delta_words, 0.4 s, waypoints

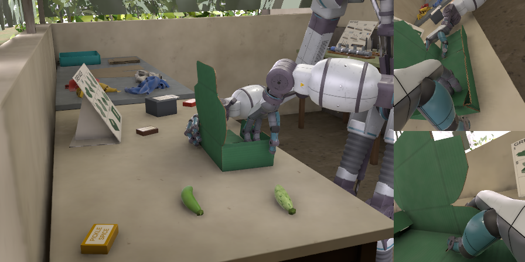R 17 487 1539, 10 53 -84, -86 -38 -34, 31, tips 32 38 152, 30 90 155, 5 88 155. L 200 439 1314, 1 99 -13, 52 -12 -85, 65, tips 21 -17 153, 30 -100 154, 6 -105 154. Base. Camera 1285, -1 28 96, 100 3 0

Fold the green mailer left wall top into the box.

R right 4 down 13 near 1 tipaway 1 open 33t465464498i500496499m500500500 L right 8 away 6 tipnear 2 ccw 14 tipleft 1 open 13t500507500i500494500m500494501 B500500500
